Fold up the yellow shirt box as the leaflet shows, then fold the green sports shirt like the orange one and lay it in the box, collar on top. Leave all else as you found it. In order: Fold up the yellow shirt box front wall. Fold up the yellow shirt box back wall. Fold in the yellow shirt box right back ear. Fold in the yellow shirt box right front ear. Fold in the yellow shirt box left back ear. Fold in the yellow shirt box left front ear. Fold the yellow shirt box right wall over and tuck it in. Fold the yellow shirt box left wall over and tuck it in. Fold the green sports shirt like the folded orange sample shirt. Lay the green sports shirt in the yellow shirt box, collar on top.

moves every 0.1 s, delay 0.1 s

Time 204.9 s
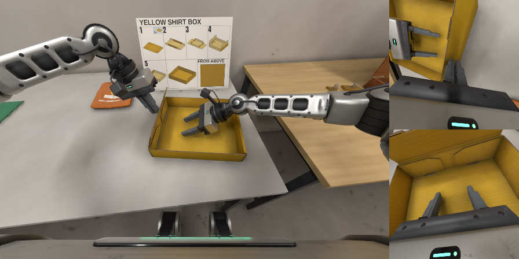C551 R489596330417556506507500600061e595542294 L467576331533594498406533506003e393533288 E500552

hold
hold
L501505500500500500508
L502507500500500500521
L501509500
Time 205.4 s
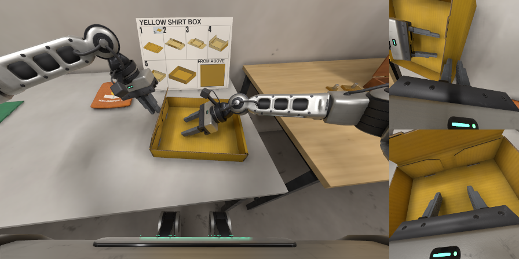C551 R489596330417556506507500600061e595542294 L467577331533595498406533506023e393533288 E500552

L500510500499500500513
L499513500
L499513500499500501507
L500515500
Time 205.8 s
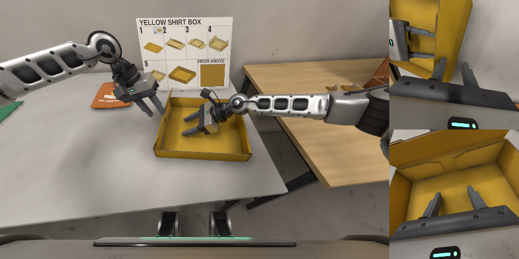C551 R489596330417556506507500600061e595542295 L467580331533594498406533506044e393535288 E500552

L502515500
L501515500500500503500
L500515500500500505500
L500515500499500507500
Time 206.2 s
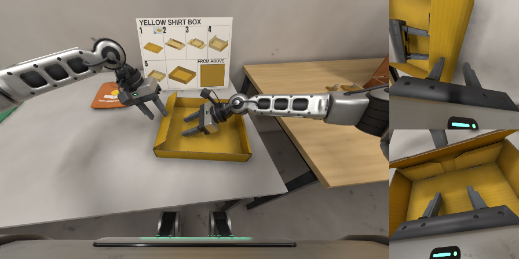C551 R489596330417556506507500600061e595542295 L468583331533594499406533506045e393536288 E500552

L499514500499500507500
L498511500
hold
hold
